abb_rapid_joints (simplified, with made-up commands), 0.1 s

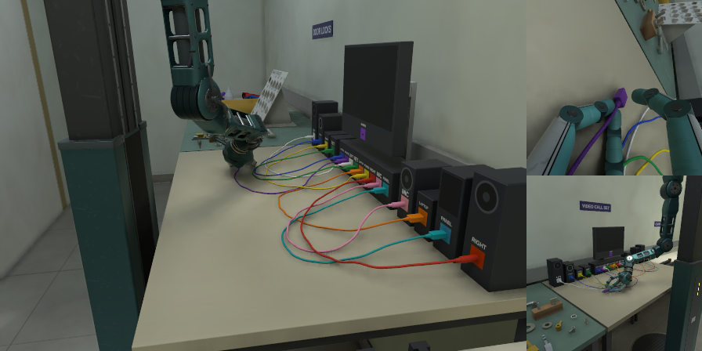R joints -61 -5 78 53 -63 -3, 163 407 866, 11 87 -47, 89 13 45, 17, tips 0 -8 153, 30 17 156, -6 4 151. Torso joints 824. Base. Camera 223 -851 1210, 0 95 -30, 100 -1 -3
MoveAbsJ [-60.6,-4.9,78.0,52.6,-63.4,-2.7], v10, fine, tool0;
g_MoveTo 16.6;
Set_thumb [0.0,-8.4,153.0];
Set_index [29.6,17.1,155.5];
Set_middle [-6.2,3.6,151.4];
Set_torso [823.7];
Set_base [0.0,0.0,0.0];

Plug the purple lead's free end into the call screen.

g_MoveTo 10.1;
Set_thumb [0.0,-7.9,152.4];
Set_index [23.1,13.6,156.0];
Set_middle [-4.1,2.3,149.7];
Set_base [-0.2,0.0,0.0];
